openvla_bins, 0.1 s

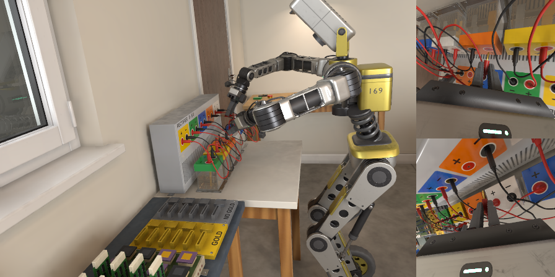R 101 -121 1616, -41 91 11, 44 9 89, 11. L 106 -31 1476, -54 40 74, -73 21 -65, 11. Base. Camera 579, -11 -95 -29

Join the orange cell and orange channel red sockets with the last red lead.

117 130 130 126 120 128 1 122 130 133 135 122 129 0 128 128 128
